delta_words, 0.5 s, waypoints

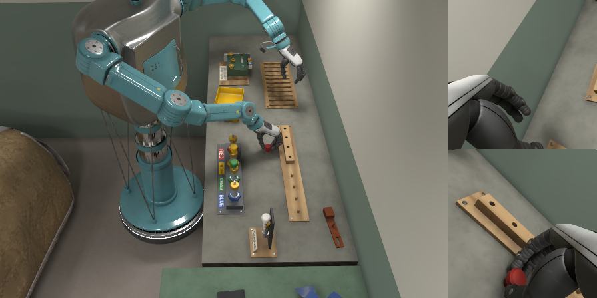R 166 1113 1131, 0 100 0, 100 0 0, 19, tips 15 28 124, 25 61 125, 6 63 124. L 271 971 1394, 0 100 0, -87 0 50, 40, tips 15 -19 124, 24 -74 126, 7 -75 125. Base. Camera 1139, -1 71 71, 100 1 0

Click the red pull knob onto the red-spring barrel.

R left 34 up 67 near 6 close 15t503529489i497485494m499486494 L open 1t499501500i500500500m500499500 B500500500
